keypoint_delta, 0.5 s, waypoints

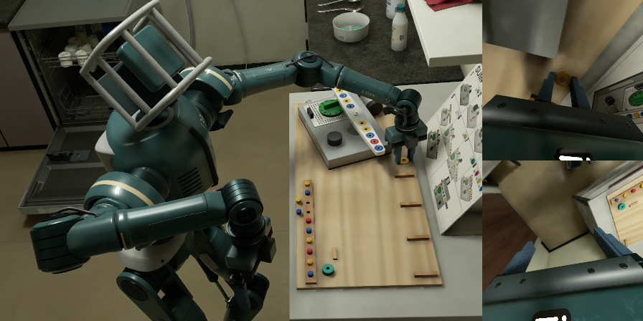R -88 897 671, 0 100 0, 36 0 93, 110. L 336 1213 1304, 0 100 0, 97 0 25, 28. Base. Camera 1236, -9 66 74, 99 13 0

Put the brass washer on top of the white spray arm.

R500500500 L489436512493499498506499501 B500500500
